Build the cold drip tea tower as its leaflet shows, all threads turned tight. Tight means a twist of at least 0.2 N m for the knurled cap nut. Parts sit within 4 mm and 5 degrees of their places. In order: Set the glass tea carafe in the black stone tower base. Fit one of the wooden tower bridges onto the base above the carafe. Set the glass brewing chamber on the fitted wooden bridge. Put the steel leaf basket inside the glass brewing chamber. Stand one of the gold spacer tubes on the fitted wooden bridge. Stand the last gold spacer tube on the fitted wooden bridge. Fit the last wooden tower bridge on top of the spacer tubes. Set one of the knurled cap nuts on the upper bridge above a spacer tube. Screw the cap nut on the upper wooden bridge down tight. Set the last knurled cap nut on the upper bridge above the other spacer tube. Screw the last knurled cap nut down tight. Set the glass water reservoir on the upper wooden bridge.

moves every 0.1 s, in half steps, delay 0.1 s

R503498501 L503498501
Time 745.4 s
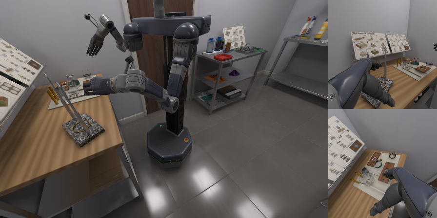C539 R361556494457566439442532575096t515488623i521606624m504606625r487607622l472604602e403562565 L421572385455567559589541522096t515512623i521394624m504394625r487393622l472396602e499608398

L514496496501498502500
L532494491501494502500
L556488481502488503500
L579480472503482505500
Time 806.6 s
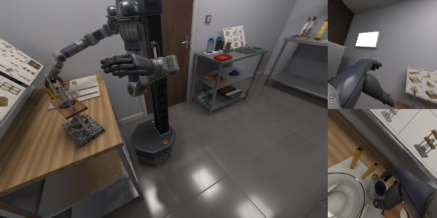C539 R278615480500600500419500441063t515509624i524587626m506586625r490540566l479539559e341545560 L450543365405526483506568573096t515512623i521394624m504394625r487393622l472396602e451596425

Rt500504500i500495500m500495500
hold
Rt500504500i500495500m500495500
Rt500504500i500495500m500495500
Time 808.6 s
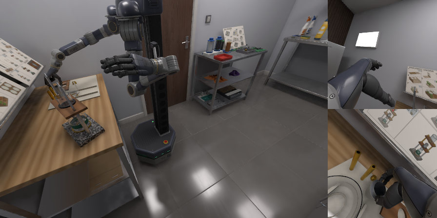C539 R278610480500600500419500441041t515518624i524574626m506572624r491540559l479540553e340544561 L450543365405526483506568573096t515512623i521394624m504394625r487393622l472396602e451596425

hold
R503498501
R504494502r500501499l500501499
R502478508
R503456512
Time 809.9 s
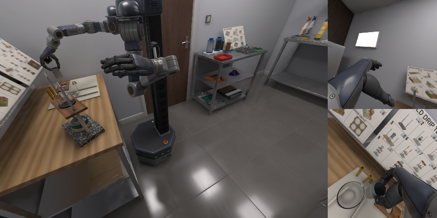C539 R296572480499600500423499436041t515518624i524574626m506572624r490542556l478542551e342522572 L450543365405526483506568573096t515512623i521394624m504394625r487393622l472396602e451596425

R583440456502484499500
R584448450500482500500
R586454445499480498500
R586460440500480500500e484474454
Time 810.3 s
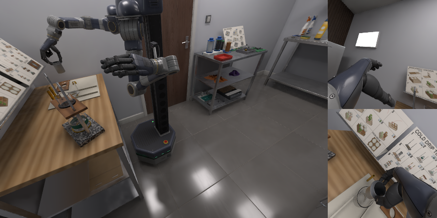C539 R315560468500600500433500426041t515518624i524574626m506572624r490542556l478542551e340516566 L450544365405526483506568573096t515512623i521394624m504394625r487393622l472396602e451596425

R583464437500478500500e484474445
R583466432500478500500e483478440
R582472431499478498500e485480432
R580476427499476498500e489480425
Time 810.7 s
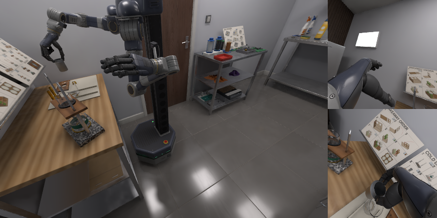C539 R333553453500600500446500416041t515518624i524574626m506572624r490542556l478542551e336511553 L450544365405526483506568573096t515512623i521394624m504394625r487393622l472396602e451596425

R576480425500476500500
R575482423500478500500
R572484421498478501500e501492411
R570488417498478501500e507492410
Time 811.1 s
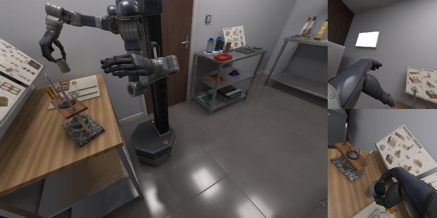C539 R349549435499600500462500408041t515518624i524574626m506572624r490542556l478542551e335508534 L450544365405526483506568573096t515512623i521394624m504394625r487393622l472396602e451596425

R569492415500478500500e512498407
R565494413500478500500e519504405
R559498412497480499500e526508406
R556502409497482499500e532508409
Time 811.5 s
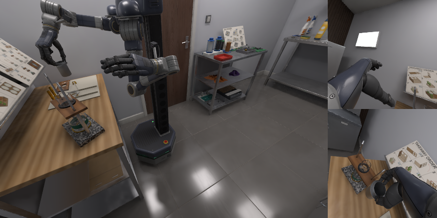C539 R362548414500600500477500403041t515518624i524574626m506572624r490542556l478542551e338508512 L450544365405526483506568573096t515512623i521394624m504394625r487393622l472396602e451596425

R550504408498482501500e539510409
R544508405498482501500e546518413
R532514409498486501500e550520419
R520518416498490501500e552518427
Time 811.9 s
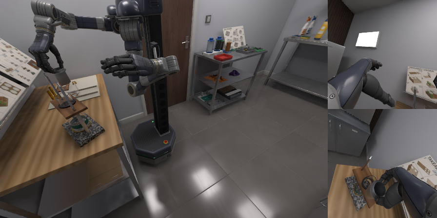C539 R372551393500600501490501400041t515518624i524574626m506572624r490542556l478542551e348511492 L450544365405526483506568573096t515512623i521394624m504394625r487393622l472396602e451596425

R505518437497492499500
R494516459
R493508483
R497502499
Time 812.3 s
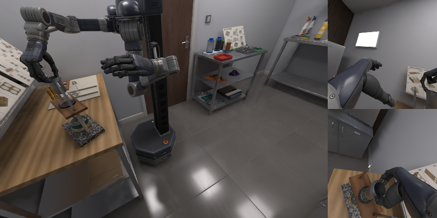C539 R372554382500600500494500400041t515518624i524574626m506572624r490542556l478542551e355514484 L450544365405526483506568573096t515512623i521394624m504394625r487393622l472396602e451596425

R498498504498500501500
R499498503
hold
R502500503
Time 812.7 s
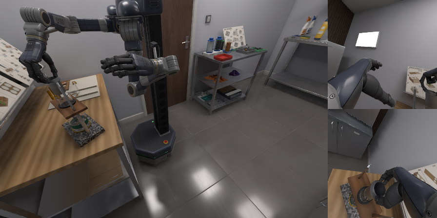C539 R371554382500600500494500400041t515518624i524574626m506572624r490542556l478542551e355514484 L450544365405526483506568573096t515512623i521394624m504394625r487393622l472396602e451596425

R500504504498500501500
R499510505497500502500
R499514505
R499514505497500499500t503514498r500501500
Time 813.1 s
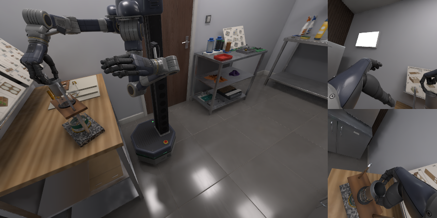C539 R371556382499600498494498400041t515518624i524574626m506572624r490542556l478542551e354515485 L450544365405526483506568573096t515512623i521394624m504394625r487393622l472396602e451596425

R500514504
R500516504
R502516503
R502518503
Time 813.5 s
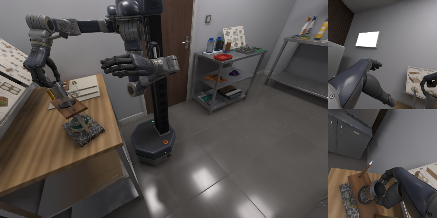C539 R371560382499600497494497400041t516517624i524574626m506572624r490543556l478542551e353518485 L450544365405526483506568573096t515512623i521394624m504394625r487393622l472396602e451596425

R502532503
R500544504
R499542503e500514500
R499534503t500514498e500510500 Le501500502
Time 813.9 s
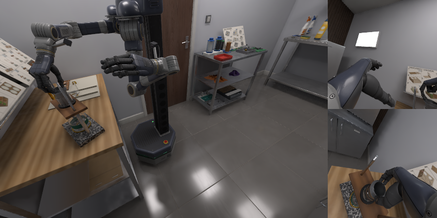C539 R371569382499600498494498400041t516517624i524574626m506572624r490543556l478542551e353521486 L450544365405526483506568573096t515512623i521394624m504394625r487393622l472396602e451596425

R502522503
R502514503
R502508503
hold
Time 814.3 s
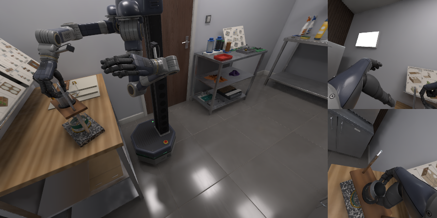C539 R371573382499600497494497400041t515517624i524574626m506572624r490543556l478542551e353523486 L450544365405526483506568573096t515512623i521394624m504394625r487393622l472396602e451596425

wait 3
R500498504
R499498505
R499500505
hold
